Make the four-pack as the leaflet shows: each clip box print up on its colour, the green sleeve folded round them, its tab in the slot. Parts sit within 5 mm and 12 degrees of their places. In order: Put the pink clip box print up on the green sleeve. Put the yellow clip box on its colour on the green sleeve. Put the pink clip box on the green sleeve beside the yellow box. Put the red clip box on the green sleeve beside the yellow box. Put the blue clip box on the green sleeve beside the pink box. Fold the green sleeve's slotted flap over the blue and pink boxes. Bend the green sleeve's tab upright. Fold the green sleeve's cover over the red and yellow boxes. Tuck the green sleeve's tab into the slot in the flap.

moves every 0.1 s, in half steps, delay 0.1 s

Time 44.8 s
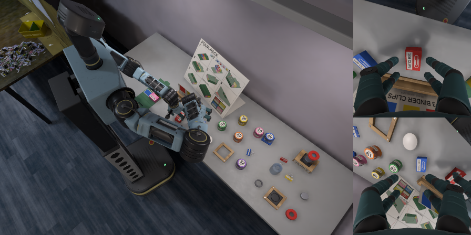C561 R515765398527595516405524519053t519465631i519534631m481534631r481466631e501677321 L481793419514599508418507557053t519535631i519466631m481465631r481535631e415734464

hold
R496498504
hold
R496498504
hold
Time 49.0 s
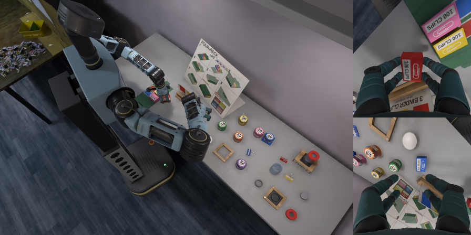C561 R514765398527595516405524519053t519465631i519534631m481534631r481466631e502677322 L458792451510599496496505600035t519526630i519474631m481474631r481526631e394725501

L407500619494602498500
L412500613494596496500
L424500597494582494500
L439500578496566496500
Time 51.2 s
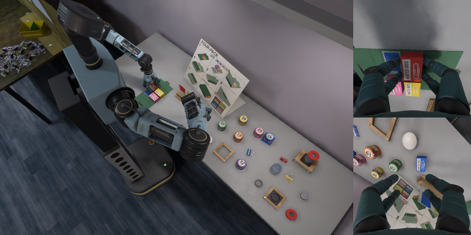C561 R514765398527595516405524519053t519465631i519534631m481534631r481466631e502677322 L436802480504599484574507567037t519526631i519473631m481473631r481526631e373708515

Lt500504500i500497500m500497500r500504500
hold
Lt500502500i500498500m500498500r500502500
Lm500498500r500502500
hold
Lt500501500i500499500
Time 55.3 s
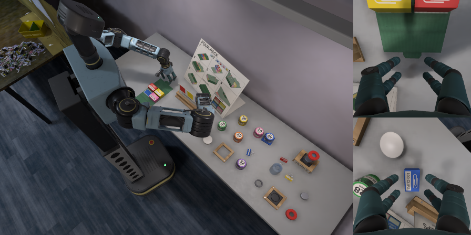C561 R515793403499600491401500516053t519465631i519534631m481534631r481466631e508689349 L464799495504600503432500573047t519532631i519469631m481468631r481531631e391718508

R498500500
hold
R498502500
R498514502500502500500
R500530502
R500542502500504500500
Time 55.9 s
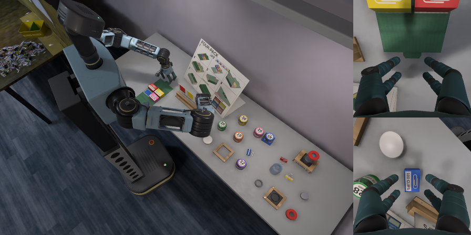C561 R515794403499600491401500517053t519465631i519534631m481534631r481466631e508690349 L464798495504600503432500573047t519532631i519469631m481468631r481531631e391718508

R500544502
R498538500
R498530500
R498520500
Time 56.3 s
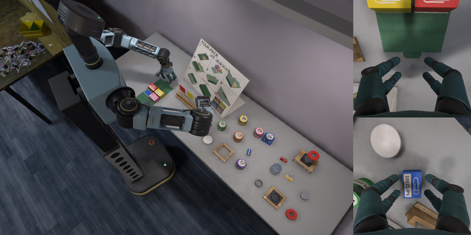C561 R515801403498600490402500518053t519465631i519534631m481534631r481466631e507694352 L464799495504600503432500573047t519532631i519469631m481468631r481531631e391718508

hold
hold
Rt500506500i500494500m500494500r500506500
Rt500501500i500498500m500498500r500502500
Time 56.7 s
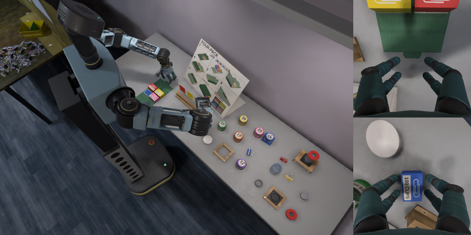C561 R515803403498600491402500518052t519466631i519534631m481534631r481466631e507696353 L464799495504600503432500573047t519532631i519469631m481468631r481531631e391718508

Rt500505499i500492498m500492499r500508499
Rt500505500i500494500m500495500r500505500
Ri500495500
Rt500505500i500496500m500496500r500504500
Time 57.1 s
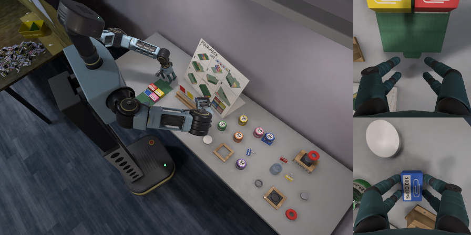C561 R515803403498600491402500518040t519472631i519527631m481528631r481472631e507696353 L464799495504600503432500573047t519532631i519469631m481468631r481531631e391718508

Rt500501500i500499500m500496500r500504500
Rt500501500i500498500m500499500r500501500
Rt500504499i500493499m500494499r500506499
Rt500508498i500488497m500489497r500511497
Rt500510497i500486496m500486496r500513496
Rt500509498r500513497
Rr500512497
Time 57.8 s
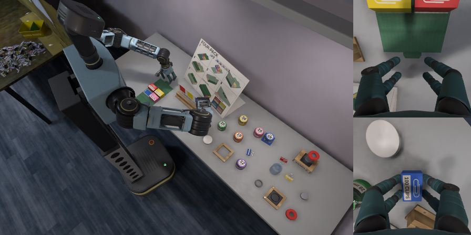C561 R515803403498600491402500518035t519474631i519525631m481526631r481474630e507696353 L464799495504600503432500573047t519532631i519469631m481468631r481531631e391718508

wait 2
R498470498e506478494 L498476498
R498440498e511462486 L498452498
R498414498 L498432500
R498404498 L498424500
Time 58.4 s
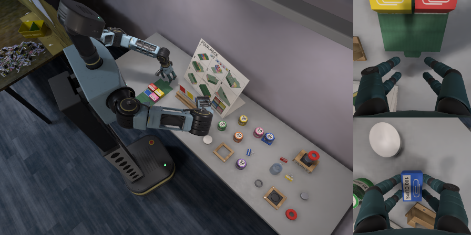C561 R515800403499600491402500518035t519474631i519525631m481526631r481474630e508693352 L464796495504600503432500573047t519532631i519469631m481468631r481532631e390717509

R498410498 L496432500
R498426500 L498444498
R498454500 L498464498
R498476500
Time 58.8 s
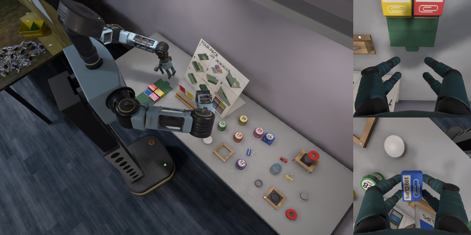C561 R515786403499600491402500518035t519474631i519525631m481526631r481474630e509685346 L463785495504600503431500573047t519532631i519469631m481468631r481532631e389713512

hold
L498498500
hold
hold
B499504497
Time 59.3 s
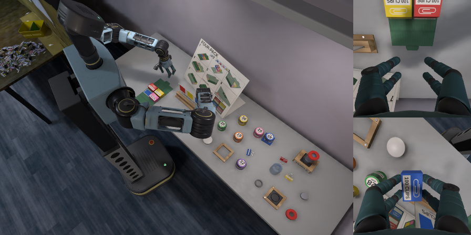C561 R515783403498600491402500518035t519474631i519525631m481526631r481474630e509684346 L463783495504600503432500573047t519532631i519469631m481468631r481531631e389712512

B496514487
B492529473
B490542461
L490500508500500498500 B488551455
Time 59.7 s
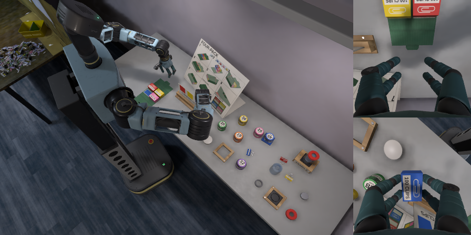C561 R512783402497600491402499522035t519474631i519525631m481526631r481474630e503684345 L464783495503600503434500575047t519532631i519469631m481468631r481531631e389712517

B487552454
B488547457
B491537466
B495523479
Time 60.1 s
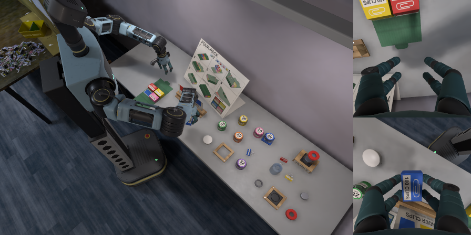C561 R495782404497600491406501534035t519474631i519525631m481526631r481474630e480684347 L460783503505600502445501583047t519532631i519469631m481468631r481531631e390713532

hold
hold
hold
hold
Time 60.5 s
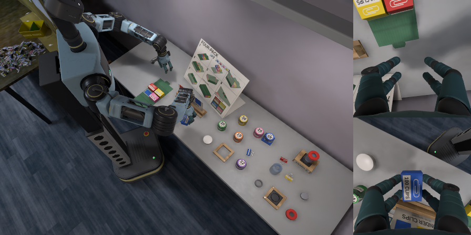C561 R492783404496600491407500538035t519474631i519525631m481526631r481474630e474684349 L461783504505600502448500585047t519532631i519469631m481468631r481531631e391713536

hold
L494498504
hold
hold
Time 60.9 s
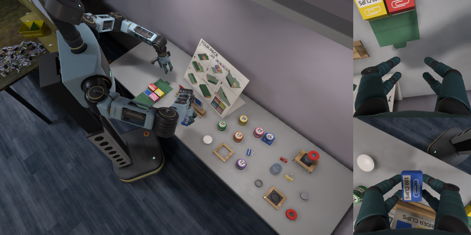C561 R492783404497600491407500538035t519474631i519525631m481526631r481474630e474684348 L460783504505600503448500585047t519532631i519469631m481468631r481531631e391712536

hold
hold
hold
hold
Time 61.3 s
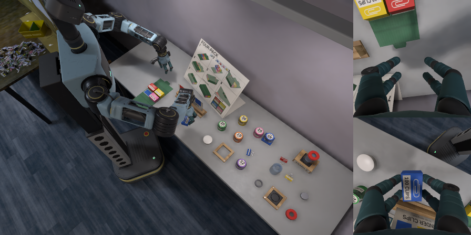C561 R492783404496600491407500538035t519474631i519525631m481526631r481474630e474684349 L461783504505600503448500585047t519532631i519469631m481468631r481531631e391712536

R475502523500520498500
R450506546502540498500
R419510575502566496500
R398512594504582496500
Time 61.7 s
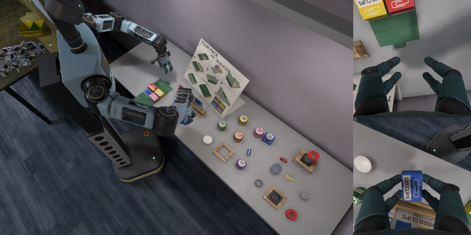C561 R489783406496600492411501545035t519474631i519525631m481526631r481474630e475685350 L460783504505600503448500585047t519532631i519469631m481468631r481531631e391712536

R386514608504594496500e509536570
R380516612504600496500
R378516615504602496500
R378516615504604498500
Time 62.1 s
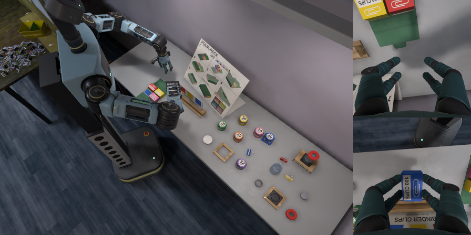C561 R473786422496600495442502581035t519474631i519525631m481526631r481474630e476690360 L460783504505600503448500585047t519532631i519469631m481468631r481531631e391712536

R376516615506604500500
R376514613506604500500e474564595
R376514615506604502500e464564599
R378514613504604504500
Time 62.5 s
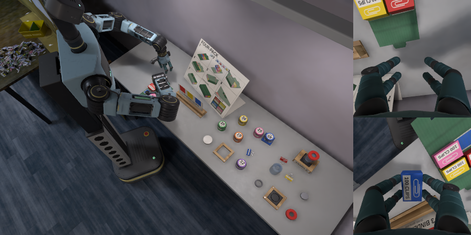C561 R454788441495600499494501600035t519474631i519525631m481526631r481474630e474700375 L460783504505600503448500585047t519532631i519469631m481468631r481531631e391712536

R380516612504602504500
R386514606504596504500
R400512592504584504500
R419510573504568504500
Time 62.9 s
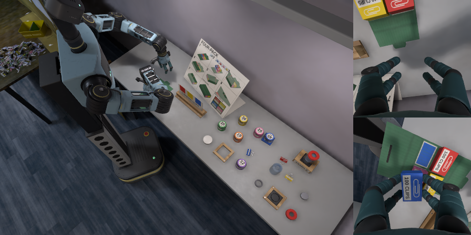C561 R434791459494600503548500588035t519474631i519525631m481526631r481474630e465711391 L460783504505600503448500585047t519532631i519469631m481468631r481531631e391712536

R448506546504544502500
hold
hold
hold
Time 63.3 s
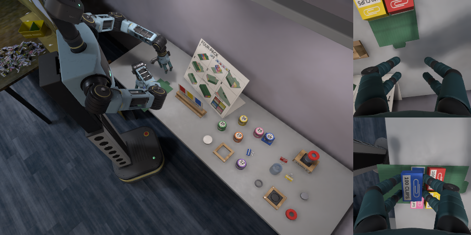C561 R424792469494600506572500570035t519474631i519525631m481526631r481474630e458716398 L460783504505600502448500585047t519532631i519469631m481468631r481531631e391712536

hold
hold
hold
hold
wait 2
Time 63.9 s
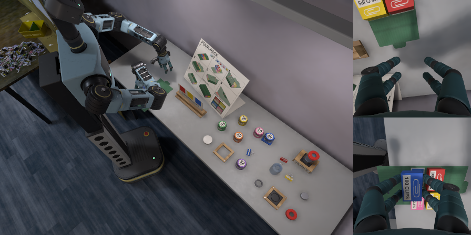C561 R424793469494600507572500569035t519474631i519525631m481526631r481474630e457717398 L460783504505600502448500585047t519532631i519469631m481468631r481531631e391712536

R500500496
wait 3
R498514496500502500500
R496532494500504500500e492508502
R496544494e488512504
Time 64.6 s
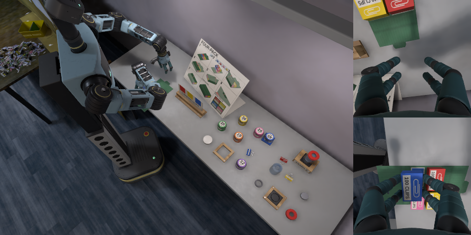C561 R424793469494600507573500569035t519474631i519525631m481526631r481474630e457717398 L460783504505600502448500585047t519532631i519469631m481468631r481531631e391712536

R498544494
R498538496
R498530496t500506499i500490498m500490498r500509498
Rt500502499i500497499m500497499r500503499
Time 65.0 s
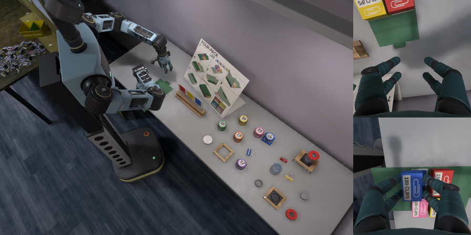C561 R424800468494600507574500568035t519474631i519525631m481526631r481474630e455719399 L460783504505600502448500585047t519532631i519469631m481468631r481531631e391713536

R500508498t500499500i500501500m500501500r500499500
Rt500497500i500503500m500503500r500497500
R498500498t500496500i500504500m500504500r500496500
hold
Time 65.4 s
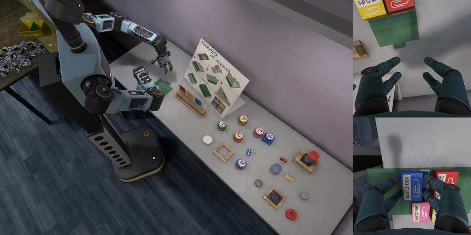C561 R424803468494600507574500568039t519472631i519527631m481527631r481473631e454720399 L460783504505600502448500585047t519532631i519469631m481468631r481531631e391713536

Ri500503500m500503500
Rt500499500r500498500
Rt500499500i500502500
hold
R500498498502500498500
R498494496508502488500
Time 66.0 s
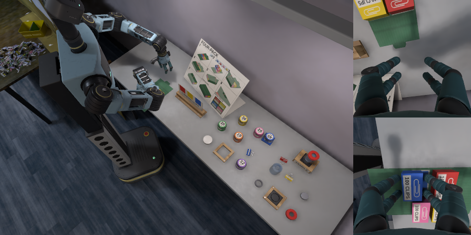C561 R424803468494600507574500568046t519469631i519531631m481531631r481469630e454720399 L460783504505600502448500585047t519532631i519469631m481468631r481531631e391713536

R496490494517502479500
R494488494523502469500
R492488492525502465500
R494486494527502463500e500502496
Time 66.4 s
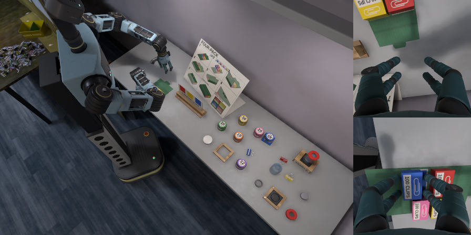C561 R424801468503599514574488567047t519469631i519531631m481531631r481469630e455720397 L460783504505600502448500585047t519532631i519469631m481468631r481531631e391713536

R496486498525502465500
R504490504519502475500
R510494510
R515498515504500494500
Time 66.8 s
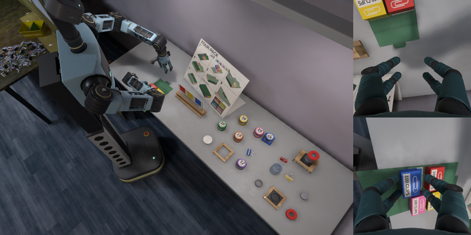C561 R424799468522594527570466563047t519469631i519531631m481531631r481469630e455720397 L460783504505600502448500585047t519532631i519469631m481468631r481531631e391713536

R517498515
R514498511
R508498506
R504500502
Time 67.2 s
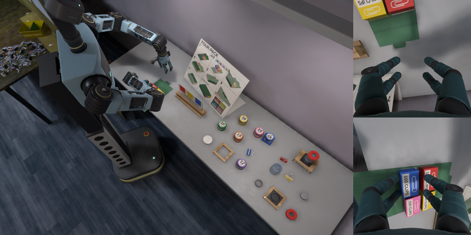C561 R426799471524593528569463562047t519469631i519531631m481531631r481469631e455720398 L460783504505600502448500585047t519532631i519469631m481468631r481531631e391713536

hold
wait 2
Lt500502501i500498501m500498501r500502501
Lt500510502i500489502m500490502r500510502
Lt500522502i500477502m500478502r500522502
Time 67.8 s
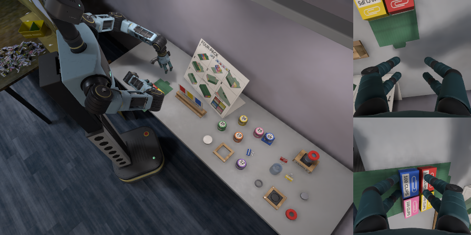C561 R427799471524593528569463562047t519468631i519531631m481531631r481469631e455720398 L460783504505600502448500585047t519532631i519468631m481468631r481532631e391713536

Lt500526500i500470500m500470500r500530500
Lt500524498i500474498m500474498r500526498
Lt500515498
hold
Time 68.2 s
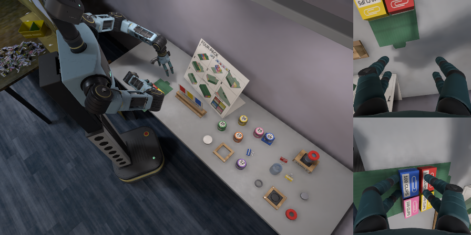C561 R427799471524593528569463562047t519468631i519531631m481531631r481469631e455720398 L460783504505600502448500585101t519558632i519442633m481442633r481558633e391713536

hold
hold
R496470490502500498500t500504500i500495500m500495500r500504500 L503520486500494500500t500488500i500512500m500511500r500488500
R493448476502500496500e524482489 L505544472500486500500
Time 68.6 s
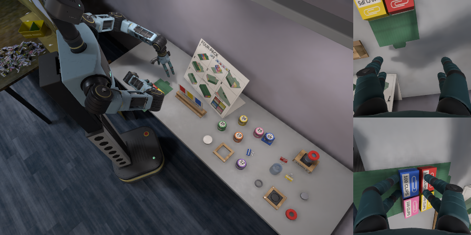C561 R427799471524593528569463562047t519469631i519531631m481531631r481469631e455720398 L460783504505600502448500585112t519566631i519434631m481435631r481565631e391713536

R484454435504500490500t500504500e529488467 L510570458500478500500t500489500i500512500m500511500r500489500
R474478393507502486500t500504500i500495500m500495500r500504500e524500447 L512584450500474500500t500490499i500511499m500510499r500490499
R467502363509502482500t500504500i500495500r500504500e515514431 L512580452500474500500t500489499i500511499m500510500r500489499
R464512355511502480500t500504500r500504500e507520430 L508568458502478500500t500489494i500511493m500511496r500489494
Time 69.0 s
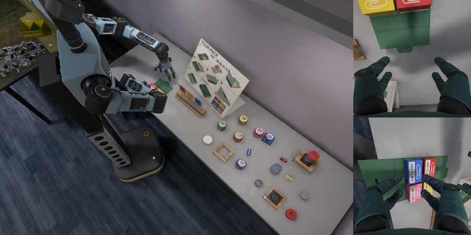C561 R425793461529591531567458561036t519474631i519526631m481526631r481473631e459718393 L462794498504600503438500579084t519550631i519450631m481449631r481551631e394717531

R467514369509502482500t500502500i500497500m500497500e499524432 L505544472502486498500t500487487i500513487m500511490r500487488
R472512395507502486500t500505499i500492498m500491498r500508498e489530432 Lt500484483i500517483m500514485r500483483
R481508431504502492500t500501500i500498500m500498500r500501500e486526445 Lt500487486i500514486m500515484r500486485
Ri500501501m500501501r500500501 Lt500501500i500501499m500502499r500499499
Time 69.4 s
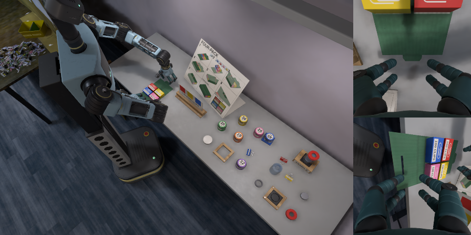C561 R421795441537586535563449558026t519478630i519520630m481520630r481478630e459722382 L463801494504600504432500574049t519532617i519467618m481464621r481533619e397722526

Ri500504501m500504501 Lt500498499i500505498m500506497r500496498
R498500496500500498500 Lt500500499i500500499m500499499r500500499
Lt500495495i500505496m500505496r500495496
Lt500495496i500506496m500506496r500493496
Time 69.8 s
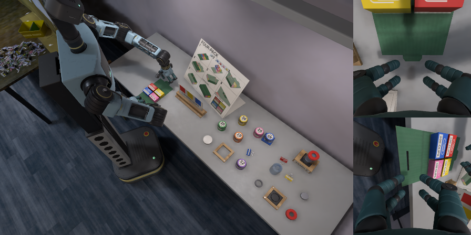C561 R420795439538585535563448558029t519478631i519523631m481523631r481477631e458724378 L463801494504600504432500574042t519529614i519471615m481469617r481529615e397722526

Lt500495498i500508497m500508497r500492497
Lt500501500i500499499m500499499r500501499
Lt500499499i500501498m500502497r500499498
Lt500502500i500496500m500498498r500504499
hold
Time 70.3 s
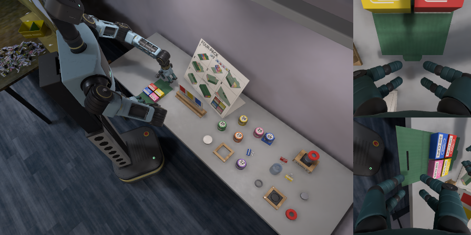C561 R420795439539585535563448558029t519478631i519523631m481523631r481477631e458724378 L463801494504600504432500574034t519526612i519475612m481474613r481525612e396722526

hold
R498516498e490512488 L500516502500498500500t500501500
R496534496e479522477 L502530504
R496548496e475526477 L502542504
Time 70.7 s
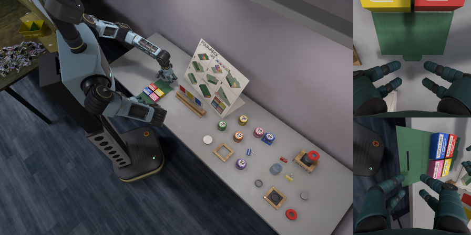C561 R420797439539585535563448558029t519478631i519523631m481523631r481477631e458724378 L463802494504600504432500573038t519527612i519473612m481473612r481527612e397722525

R496550496e473524477 L500540500
R500544500e477520481 L498532500
R504534502e481516481 L498524500500500500500t500496497i500503497m500503497r500496497
R508522506 Lt500490498i500509497m500509497r500490498
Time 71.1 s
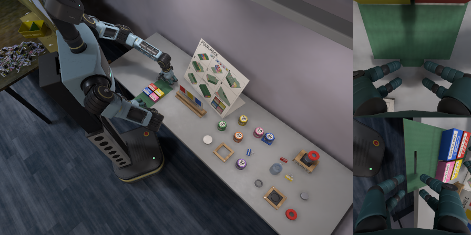C561 R420804439539585535563448558029t519478631i519523631m481523631r481477631e453729375 L464808495504600504432500573038t519527612i519473612m481473612r481527611e397724523

R512512510 L500508498t500490498r500490498
R514504513 L498506500t500499499i500502499m500501499r500498499
R512500512 L498508498t500497497i500507496m500503497r500497497
Lt500494494i500512492m500507494r500494494
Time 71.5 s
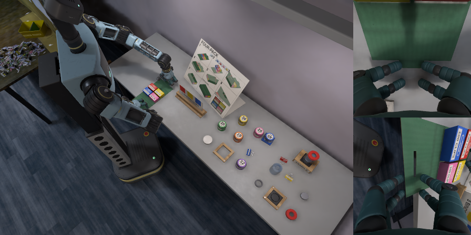C561 R421806440539585535563448558029t519478631i519523631m481523631r481477631e452730373 L464809495504600503432500573030t519523610i519476610m481479609r481520609e398724522

R504498502 L498506500t500492494i500513492m500510493r500491493
Lr500493495
R500498500 Lt500490495i500514493m500504498r500495498
Lr500498500
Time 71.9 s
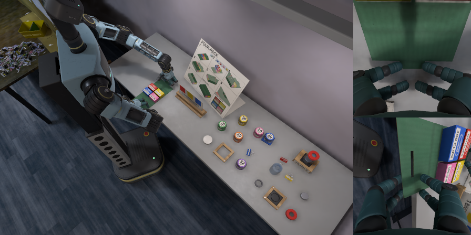C561 R422806441539585535563448558029t519477631i519523631m481523631r481477631e452729374 L464810495504600503432500573031t519523608i519477608m481488603r481512603e398724522

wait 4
R500500502
hold
hold
R498498500
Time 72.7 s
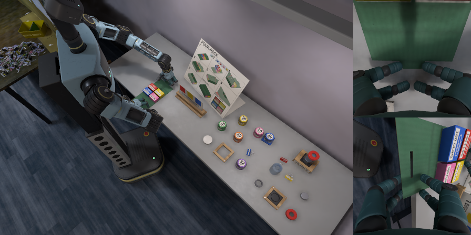C561 R422806441539585535563448558030t519477631i519523631m481523631r481477631e452729374 L464810495504600503432500573031t519523608i519477608m481488603r481511603e398724522

hold
hold
R498488498t500501500i500496499m500496499r500504499
R498476498t500505499i500491498m500491498r500510498
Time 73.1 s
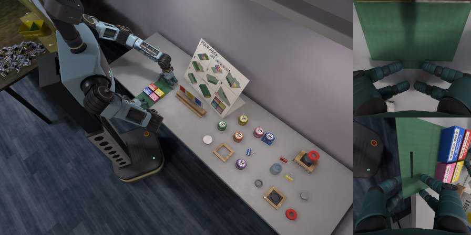C561 R422806441539585535563448558029t519477631i519523631m481523631r481477631e452729374 L464810495504600503432500573031t519523608i519477608m481488603r481511603e398724522

R500462500t500501500i500496499m500497499r500504499
R504456504t500507498i500489497m500489497r500511497
R508452506t500512496i500483493m500483493r500518493e520484503
R510450508t500511496m500484494r500517493
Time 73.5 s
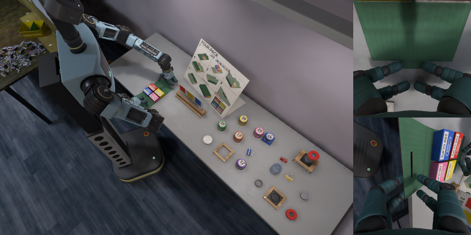C561 R423800442538585536563448558016t519482630i519515629m481515629r481485630e454728373 L464810495504600503432500573031t519523608i519477609m481488603r481511603e398724522

R515450515t500507497i500488495m500488495r500513494
R519452517496500504500t500501500i500496499m500496499r500506497
R525456523488500512500t500503499i500493497m500493497r500511495
R529462527477500523500
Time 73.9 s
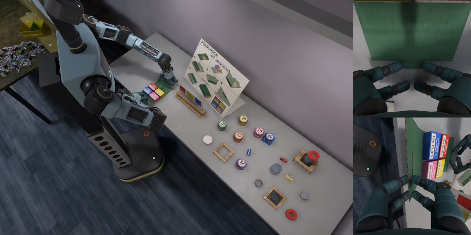C561 R425793444538586535564449558000t519490627i519506626m481506626r481492627e457726374 L464810495504600503432500573031t519523608i519477609m481488603r481511603e398724522

R533468531471500531500t500508498i500488495m500488495r500515494e531464521
R535472533469498535500e529464527
R537478535467498537500t500506498m500488494e525466533
R535484533467500539500i500488494m500487494r500514493e519472537
